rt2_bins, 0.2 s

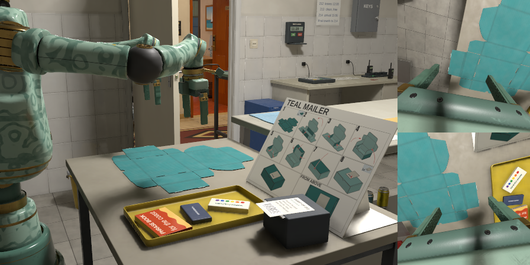R 563 -199 214, 5 0 -100, 0 -100 0, 110. L 566 193 212, 5 1 -100, 0 -100 -1, 110. Base. Camera 13 -1315 478, 44 87 -25, 89 -45 0

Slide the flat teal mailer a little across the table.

0 128 128 114 128 128 128 0 128 128 114 128 128 128 0 128 128 128
